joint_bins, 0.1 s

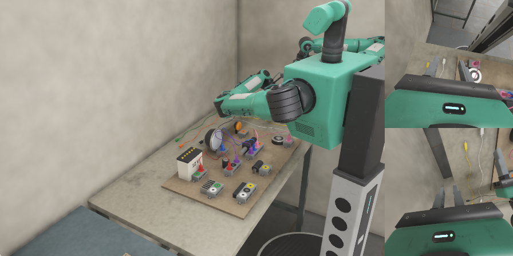R joints 98 85 -93 127 -92 87 -146, 445 -414 1094, 15 2 -99, -13 99 0, 22. L joints 69 -10 -82 72 114 -89 97, 377 -244 1011, -71 -21 -67, -28 96 0, 50. Torso joints 712. Base. Camera -539 1155 1740, 69 -56 -46, -65 -76 -6

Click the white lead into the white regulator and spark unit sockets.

128 128 128 128 128 128 128 51 123 126 123 119 131 131 120 115 128 128 128 128
